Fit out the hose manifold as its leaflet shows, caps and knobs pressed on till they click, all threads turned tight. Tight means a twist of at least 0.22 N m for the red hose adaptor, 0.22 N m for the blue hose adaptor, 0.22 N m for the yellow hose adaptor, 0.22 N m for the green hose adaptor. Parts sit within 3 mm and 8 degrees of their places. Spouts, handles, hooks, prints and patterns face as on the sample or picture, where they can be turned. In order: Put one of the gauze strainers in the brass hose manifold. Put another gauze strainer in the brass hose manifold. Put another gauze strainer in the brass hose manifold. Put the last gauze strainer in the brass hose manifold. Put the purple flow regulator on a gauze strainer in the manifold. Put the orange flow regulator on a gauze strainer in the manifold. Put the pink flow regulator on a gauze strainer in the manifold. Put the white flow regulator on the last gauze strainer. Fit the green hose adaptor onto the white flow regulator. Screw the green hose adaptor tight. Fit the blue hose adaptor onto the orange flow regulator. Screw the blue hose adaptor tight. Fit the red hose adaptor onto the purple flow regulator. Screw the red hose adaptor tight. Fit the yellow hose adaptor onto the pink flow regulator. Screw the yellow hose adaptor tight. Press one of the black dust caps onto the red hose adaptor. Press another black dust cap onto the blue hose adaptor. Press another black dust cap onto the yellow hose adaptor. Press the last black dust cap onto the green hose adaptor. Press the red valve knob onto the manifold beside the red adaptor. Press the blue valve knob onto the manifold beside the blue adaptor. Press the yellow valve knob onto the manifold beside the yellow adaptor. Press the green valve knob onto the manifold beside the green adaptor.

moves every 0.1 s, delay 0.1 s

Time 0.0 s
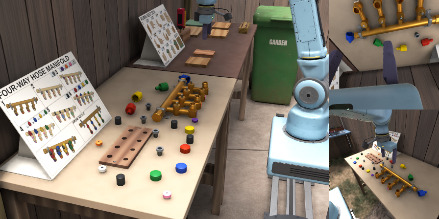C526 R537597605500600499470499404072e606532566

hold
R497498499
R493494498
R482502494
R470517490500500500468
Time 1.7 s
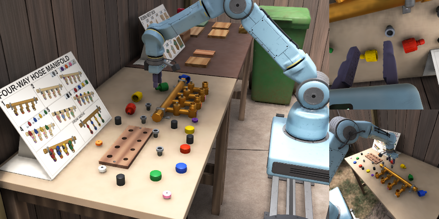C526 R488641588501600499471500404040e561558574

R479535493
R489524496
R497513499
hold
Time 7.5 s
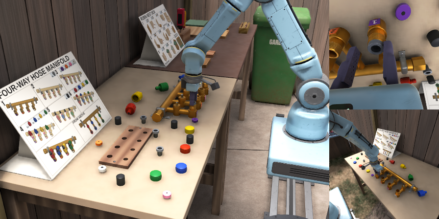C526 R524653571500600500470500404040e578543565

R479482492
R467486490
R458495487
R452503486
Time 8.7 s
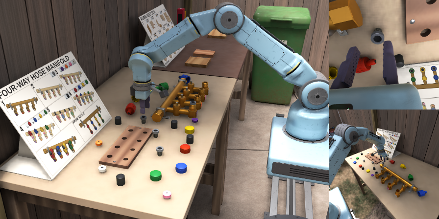C526 R476655556500600500471500404040e549567559

R498505500
R500501500
hold
hold
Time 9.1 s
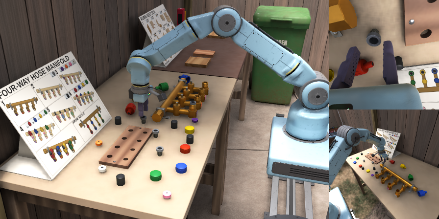C526 R475657556500600500470500404040e548570558

R500505501
R501510501
R501513502
R501511503500500500478
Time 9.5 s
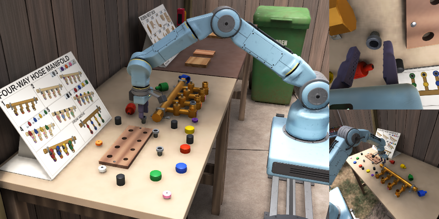C526 R475660556500600500471500404040e547571559

R501506503
hold
R500500500
hold
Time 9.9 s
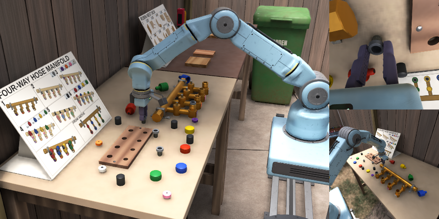C526 R476662557500600500471500404023e546572559

hold
hold
R500500500500500500490
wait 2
R500494500
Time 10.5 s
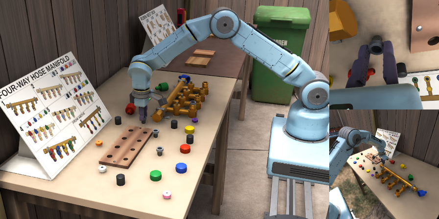C526 R476662557500600500471500404023e546572559

R501486500
R503474502
R507465505
R518463512
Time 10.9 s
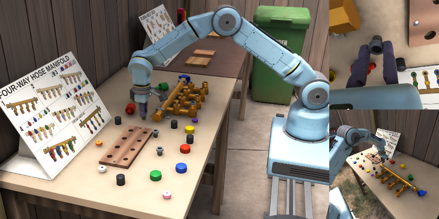C526 R476657557500600500471500404023e549569559

R529469518
R537478523
R540486524
R542492525
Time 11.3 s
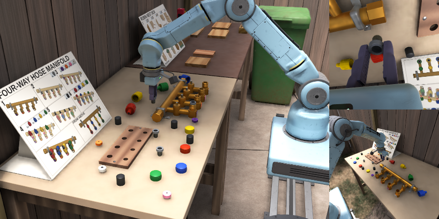C526 R488643564499600500470500404023e560556562

R543495526
R542497526
R541497526
R542498526
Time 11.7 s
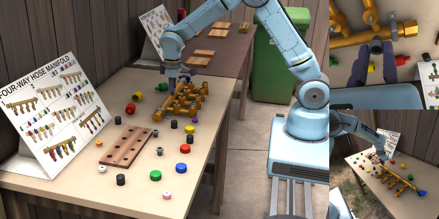C526 R504641574499600500470499404023e574546567

R543500526
R539505523
R534509520
R522512513
